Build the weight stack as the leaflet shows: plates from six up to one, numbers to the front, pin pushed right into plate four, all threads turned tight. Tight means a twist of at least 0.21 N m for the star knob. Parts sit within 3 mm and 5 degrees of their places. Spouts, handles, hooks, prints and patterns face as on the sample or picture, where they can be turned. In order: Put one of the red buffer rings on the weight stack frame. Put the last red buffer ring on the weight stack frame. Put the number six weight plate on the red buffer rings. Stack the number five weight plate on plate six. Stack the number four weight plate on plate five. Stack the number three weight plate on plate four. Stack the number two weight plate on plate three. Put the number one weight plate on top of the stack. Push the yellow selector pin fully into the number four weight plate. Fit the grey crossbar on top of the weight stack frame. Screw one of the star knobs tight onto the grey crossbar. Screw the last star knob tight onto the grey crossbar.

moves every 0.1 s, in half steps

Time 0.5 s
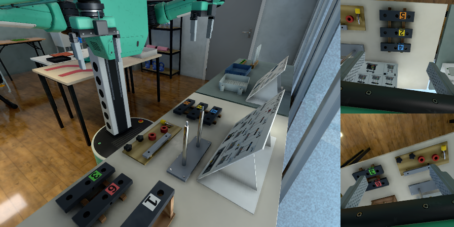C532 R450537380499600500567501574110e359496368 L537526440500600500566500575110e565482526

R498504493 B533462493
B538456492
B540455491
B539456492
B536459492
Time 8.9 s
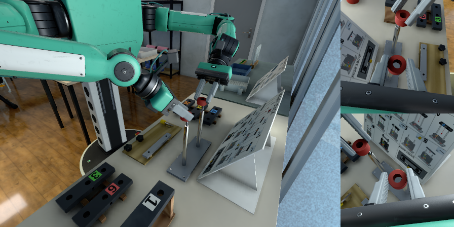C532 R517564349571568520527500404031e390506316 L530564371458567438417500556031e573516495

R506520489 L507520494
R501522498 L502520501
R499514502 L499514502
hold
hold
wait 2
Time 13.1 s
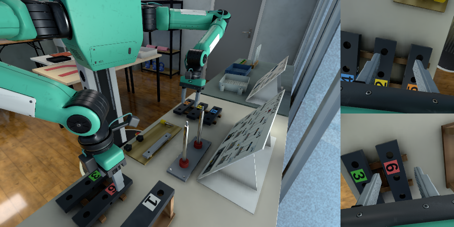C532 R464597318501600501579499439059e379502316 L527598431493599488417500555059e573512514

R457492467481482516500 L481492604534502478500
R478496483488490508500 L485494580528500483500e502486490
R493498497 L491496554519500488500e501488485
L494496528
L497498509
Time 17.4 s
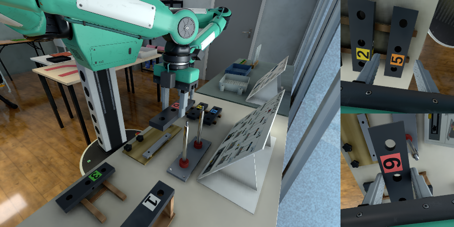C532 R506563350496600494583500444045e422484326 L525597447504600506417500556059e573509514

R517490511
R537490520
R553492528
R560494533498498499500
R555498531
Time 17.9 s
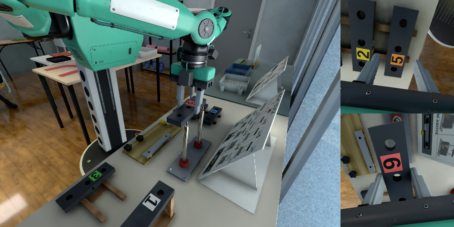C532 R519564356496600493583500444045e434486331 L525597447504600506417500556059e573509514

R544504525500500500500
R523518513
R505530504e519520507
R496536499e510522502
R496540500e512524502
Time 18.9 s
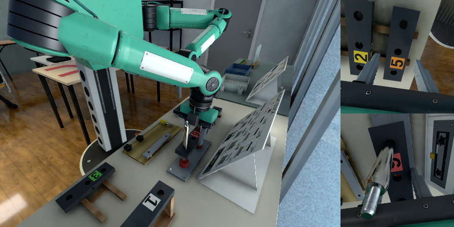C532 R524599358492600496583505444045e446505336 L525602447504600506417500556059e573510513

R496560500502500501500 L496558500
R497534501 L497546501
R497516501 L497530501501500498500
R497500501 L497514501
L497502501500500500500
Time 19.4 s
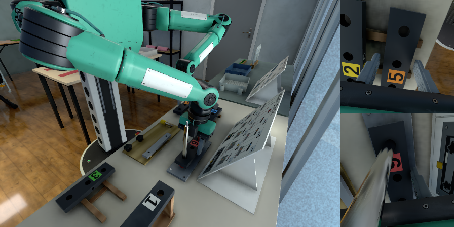C532 R524607358492600496583504444045e447512337 L524611447504600506417500556059e573516510

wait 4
L498498499
hold
hold
R497506501501500503514 L498498499500500500473
R497504501
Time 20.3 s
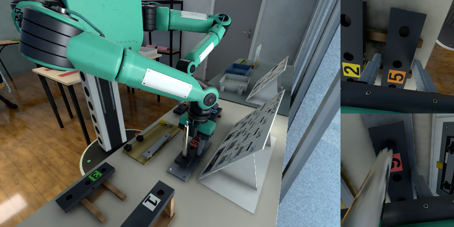C532 R524608358492600496583505444058e447512337 L525611447504600506417500556045e573516511

R496500500500500500500
hold
hold
R498496499 L497496501
R498478499 L497478501
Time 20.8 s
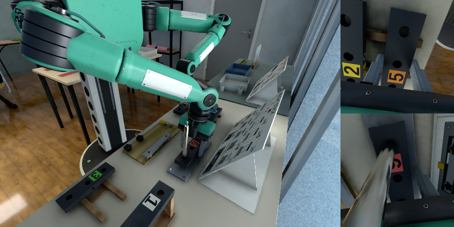C532 R524608358492600496583505444059e447512337 L525611447504600506417500556045e573516511

R497454501 L497456497
R497426501e493458495 L496428477e503458486
R496406500e489446494 L493404455
R491398495e486444493 L496410430
R483406483e478446490 L496428413
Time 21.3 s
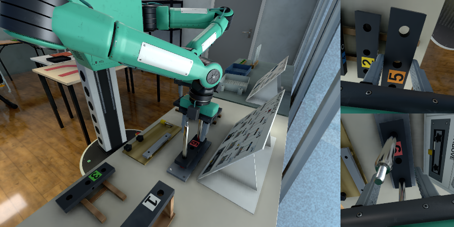C532 R524591358492600496583504444059e444500335 L524597441503600506417499556045e573507505

R465442455e462470477 L496440407
R450476428500500500500e442488466 L499438406
R440494416 L496438407
R437498417499500497500 L496438409
R429502427 L497440411
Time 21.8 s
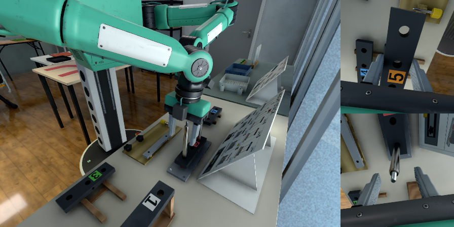C532 R511581340493600496583504444059e428495326 L524582413504600507417499556045e571500484

R419508438 L497440409
R410514460498500499500 L497440411
R403520479 L497440411
R400522488498500499500e416500479 L497442416
R397524489e415502483 L500444421
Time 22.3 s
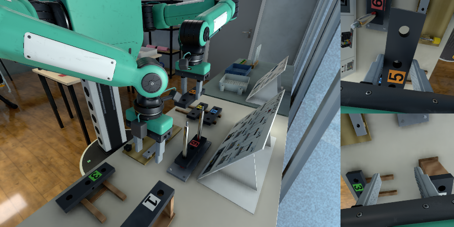C532 R487586330494600495583502444059e404495318 L524568388504600507417499556045e564495466

R398524492e413504487 L499454440
R400524493498500499500 L499468461
R400522493 L499480485
R402522493
R404522494501500498500
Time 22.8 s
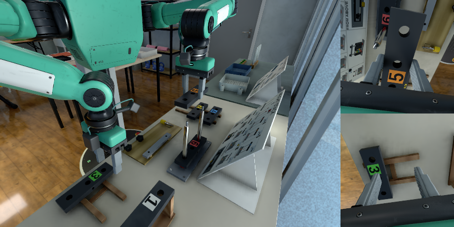C532 R459593327495600494583501444059e379498317 L524563379504600506417500556045e561493459

R410520494
R431514496498500499500e434526510
R454510498e457524507
R478504501e480514503
R495498502
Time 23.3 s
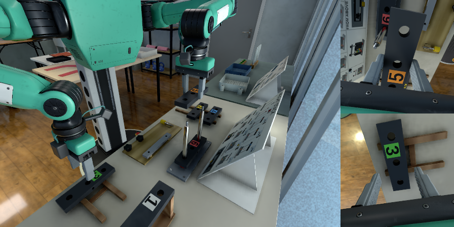C532 R443597325496600494583500444059e361503319 L524563379504600506417500556045e561493459

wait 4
L499488504
R499496504
hold
hold
hold
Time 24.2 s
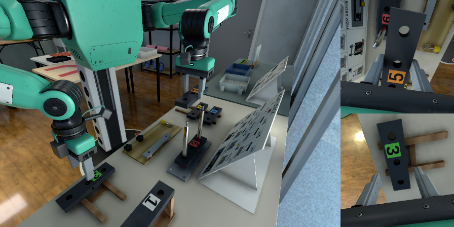C532 R443597326496600494583500444059e361503319 L524563379504600506417500556045e561493459

L500490483
L499492461
L499492444
L500492438
L501496441
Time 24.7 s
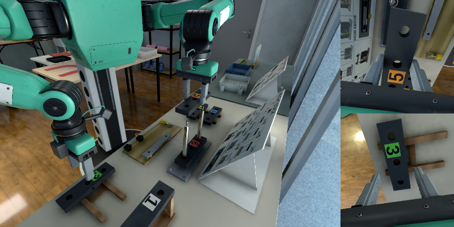C532 R443597326496600494583500444059e361503319 L524564367504600506417500556045e556495450

L500502449
L500514470
L501526492500498500500
L500534504
L499536504
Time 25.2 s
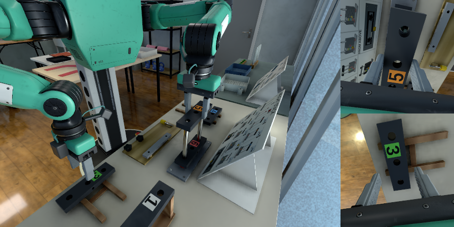C532 R443597326496600494583500444059e361503319 L525572360504600506417500555045e552500444

L499550504
L499568504501500503500
L499584504504500506500
L499586504504500506500
L499574504502500505500
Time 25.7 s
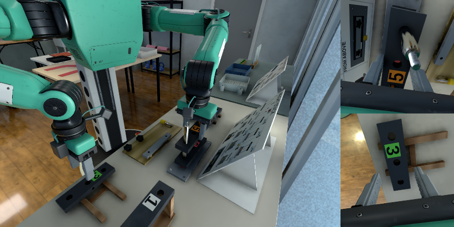C532 R443597326496600494583500444059e361503319 L524591360501600508417496555045e550513441

L499552504e489534489
L500530504e490520488
L499514504e493514491
L499502504e495508492
Le496506494
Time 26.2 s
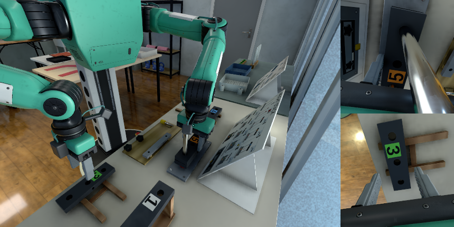C532 R443597326496600494583500444059e361503319 L524603360500600509417496555045e549518440

hold
hold
L499504504501500503514
hold
hold
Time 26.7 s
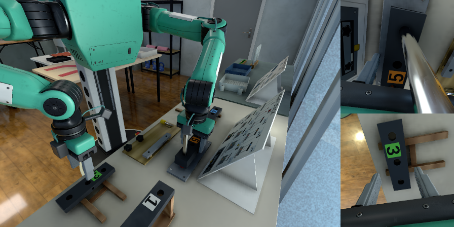C532 R443597326496600494583500444059e361503319 L524604360500600509417495555059e549519440

L501498503500500500500
hold
L499494504
L499476504
L501454503
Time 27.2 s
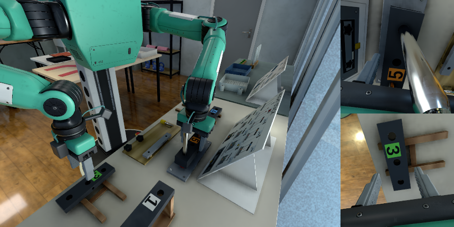C532 R443597326496600494583500444059e361503319 L524601360500600509417495555059e549518440

L501428503
L502412507
L509414522
L523428541
L540456564498500499500e540466558
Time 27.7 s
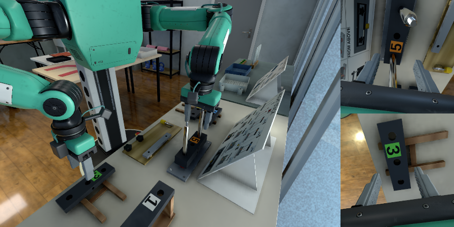C532 R443597326496600494583500444059e361503319 L528581366500600509417495555059e554507446

L552484579
L557500587501500498500
L556504589501500498500
L552510590
L547516592499500497500
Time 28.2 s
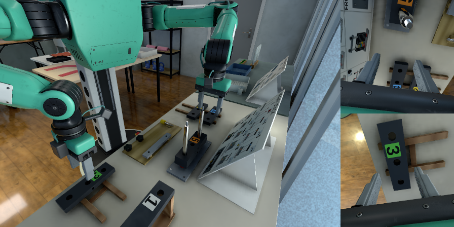C532 R443597326496600494583500444059e361503319 L543582389501600508417497555059e567503469

L540526592
L537532590
L535536590501500498500e518508579
L534536592499500497500e513506580
L532534587
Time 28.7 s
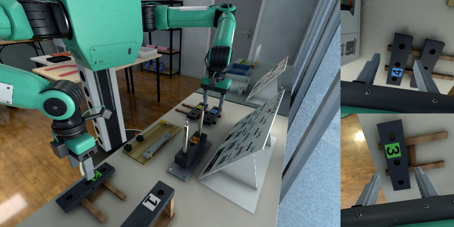C532 R443597326496600494583500444059e361503319 L552591411503600507417499556059e573505493

L529532581
L524524562
L514516542498500499500
L508506520
hold
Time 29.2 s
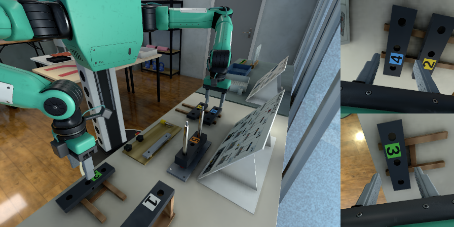C532 R443596326496600494583500444059e361503319 L557597425504600505417500556059e573508507

L497498501
hold
L499502502
L500514500
L500530500
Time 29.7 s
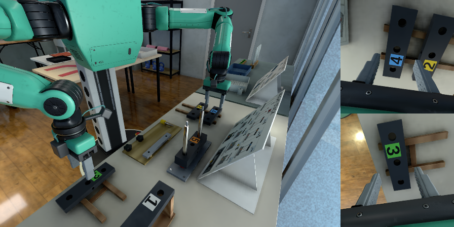C532 R443596326496600494583500444059e361503319 L557599425503600506417500556059e573509507

L500548500
L500556500
L497550501e498520476
L499534502e498514482
L500514500
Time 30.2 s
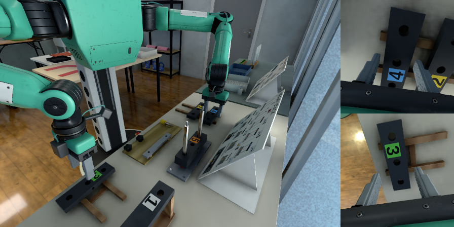C532 R443596326496600494583500444059e361503319 L557611425503600506417500556059e573514503

L499506502500500500473
hold
L499500502
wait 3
L499496502
L499480502
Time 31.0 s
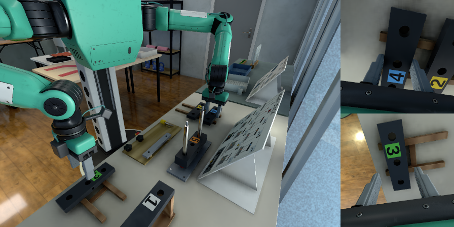C532 R443597326496600494583500444059e361503319 L557611425503600506417500556045e573515503

L496456499
L488424485
L474396471
L462398454
L452412439e496458441
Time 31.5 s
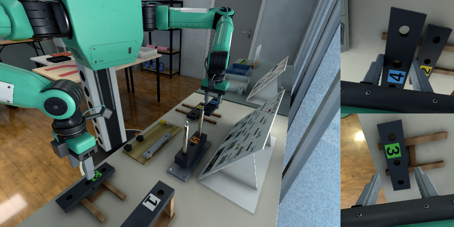C532 R443596326496600494583500444059e361502319 L553595420503600506417499555045e573508501

L450424434
L450424434
L449424436
L449424436
L449426436
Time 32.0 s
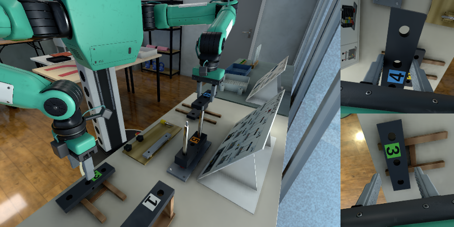C532 R443597326496600494583500444059e361503319 L539577402503600506417499555045e570499483

L451428437
L454432429e471472423
L458442423e466478419
L464454412e460486413
L471470410e456492413
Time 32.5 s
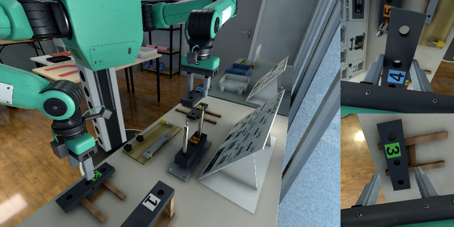C532 R443597326496600494583500444059e361503319 L528564383504600507417499555045e562493462

L478482409e454504417
L485492413e453512421
L494498436e462510441
L498498459e472506460
L502494484e486504480
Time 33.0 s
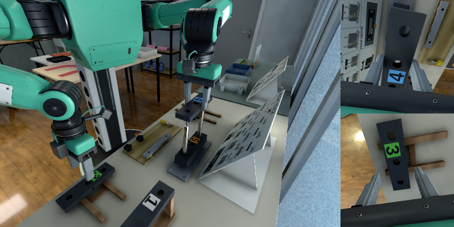C532 R443597325496600494583500444059e361503319 L524563360504600506417499556045e552495445

Le495502492
hold
hold
L499488504
hold
L499498504
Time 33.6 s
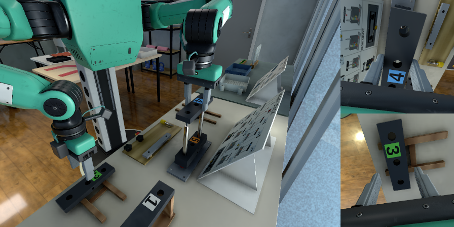C532 R443597326496600494583500444059e361503319 L524563359504600506417500556045e552495444

L500514504
L500528504
L500534504
L499536504
L499544504
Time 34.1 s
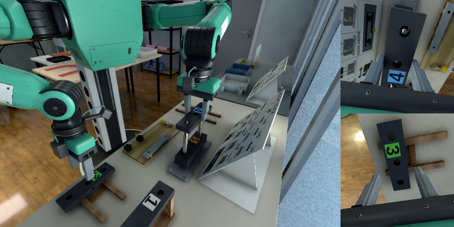C532 R443597326496600494583500444059e361503319 L524573360504600506417500556045e552501444

R499506504 L499560502
R499522502 L500578504
R499540502500502500500 L499582504
R499554502 L500566504
R499552504 L499542502
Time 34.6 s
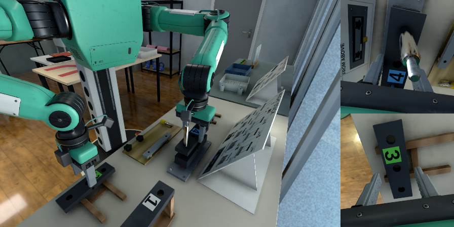C532 R443605325496600494583500444059e364506318 L524595360504600506417500556045e550513442

R499538504 L499524502
R499522502 L499508504
R501508503 L499496504
hold
hold
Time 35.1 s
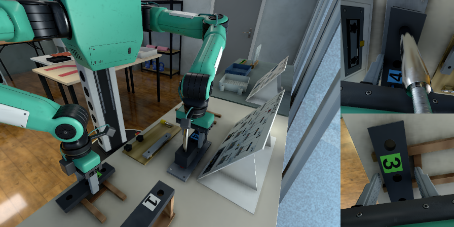C532 R443612326496600494583500444059e366509318 L524600360504600506417500556045e550516441

hold
R499498504500500500473 L499502504500500500514
hold
R499498502
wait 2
R499494502 L499494502
